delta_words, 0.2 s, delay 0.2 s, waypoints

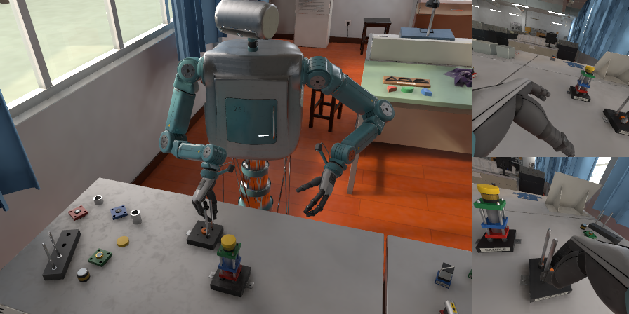R -119 891 973, 30 89 -34, -79 3 -61, 0, tips 16 37 124, 16 55 125, 7 45 63. L 202 836 987, -78 62 -8, -10 0 99, 96, tips 15 12 123, 21 -106 124, 4 -106 125. Base. Camera 1770, -2 55 84, 100 4 0

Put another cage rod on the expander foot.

R left 1 near 2 tipaway 2 ccw 12 tipright 1t501510497i502491497m500500500 L right 0 tipaway 0 B500500500
